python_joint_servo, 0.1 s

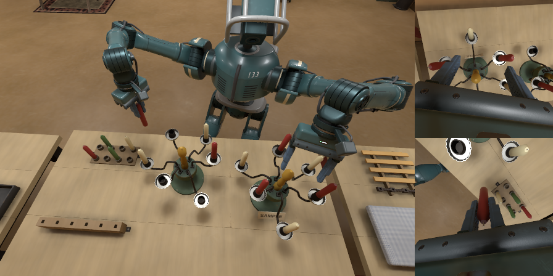R joints 132 50 -108 93 -63 104 -38, 438 -274 321, 0 0 -100, 99 -17 0, 19. L joints 138 53 -105 96 -76 92 42, 489 284 382, 42 0 -91, 1 -100 1, 85. Torso joints 337. Base. Camera 781 126 846, -52 -20 -83, -38 93 1
right.servo_j([2.303, 0.878, -1.882, 1.631, -1.095, 1.809, -0.660])
right.gripper.move(0.019)
left.servo_j([2.403, 0.927, -1.841, 1.671, -1.335, 1.598, 0.730])
left.gripper.move(0.085)
torso.move(0.337)
base.move(0.000, 0.000, 0.000)

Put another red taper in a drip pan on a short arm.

right.servo_j([2.297, 0.796, -1.826, 1.674, -1.042, 1.792, -0.688])
right.gripper.move(0.000)
left.servo_j([2.403, 0.926, -1.841, 1.671, -1.335, 1.598, 0.730])
